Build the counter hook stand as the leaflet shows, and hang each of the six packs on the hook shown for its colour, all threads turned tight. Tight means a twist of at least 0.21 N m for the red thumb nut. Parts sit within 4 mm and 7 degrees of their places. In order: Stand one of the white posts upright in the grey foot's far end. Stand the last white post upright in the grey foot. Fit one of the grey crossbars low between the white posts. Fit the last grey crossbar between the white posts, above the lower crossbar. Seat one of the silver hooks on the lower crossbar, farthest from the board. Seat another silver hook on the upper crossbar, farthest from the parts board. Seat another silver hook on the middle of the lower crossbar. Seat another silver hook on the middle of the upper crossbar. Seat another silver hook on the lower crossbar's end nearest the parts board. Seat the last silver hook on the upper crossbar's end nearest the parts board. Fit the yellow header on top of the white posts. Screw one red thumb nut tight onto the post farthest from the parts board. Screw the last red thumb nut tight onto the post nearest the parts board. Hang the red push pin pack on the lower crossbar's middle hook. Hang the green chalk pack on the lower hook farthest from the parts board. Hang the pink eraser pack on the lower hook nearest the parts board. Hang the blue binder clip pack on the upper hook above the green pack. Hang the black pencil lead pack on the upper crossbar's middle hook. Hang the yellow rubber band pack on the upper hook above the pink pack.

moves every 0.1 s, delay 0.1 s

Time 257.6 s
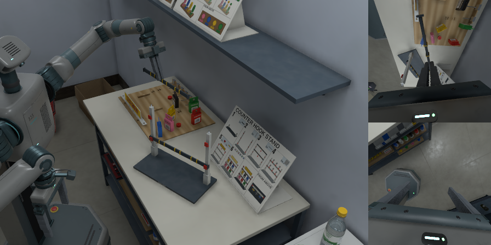C537 R393747448500600500488500401128e335704392 L470724642525593473574500567005e390689711

L495482432499496500500
L496486432499496500500e534472467
L496489431499496500500e534472464
L498493431500496499500e535473460
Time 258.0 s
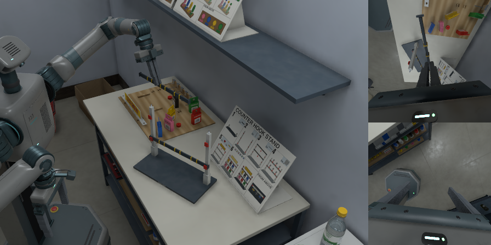C537 R393747448500600500488500401128e334704392 L469718619526593474571500571005e402681701

L499497431499496499500e536476456
L500502431499496499500e536480454
L502507432499496500500e535482451
L505513433499496500500e535486449
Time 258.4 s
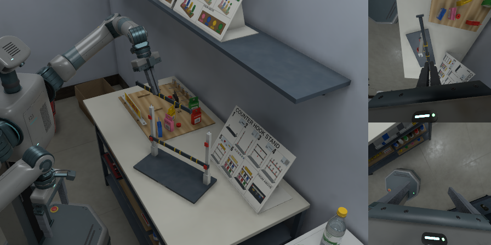C537 R393747448500600500488500401128e334704392 L469717593528593475567500575005e416670683

L508519436499496500500e535492448
L513528441499496499500e533499451
L519535451499496499500
L525539470499497499500
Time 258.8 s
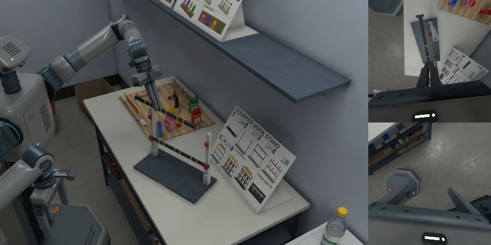C537 R393747448500600500488500401128e334704392 L471723574528593476563500577005e425668670

L529536488499497499500
L526526505
L520515513
L512505512
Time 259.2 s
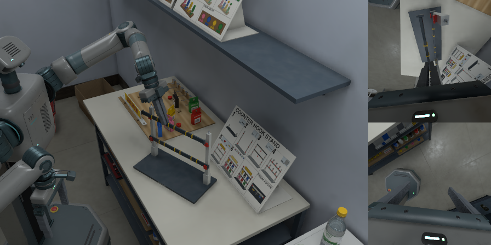C537 R393747448500600500488500401128e334704392 L481736567530593477561500580005e432674663

L505501507
hold
hold
hold
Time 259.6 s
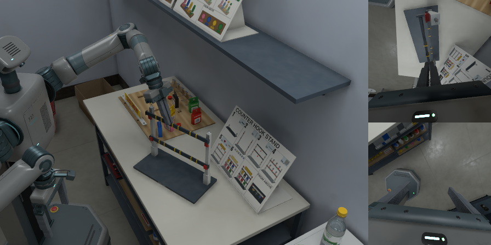C537 R392747448500600500488500401128e334704392 L483737569530593477560500580005e432675664

hold
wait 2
L498499502
L498499503
hold
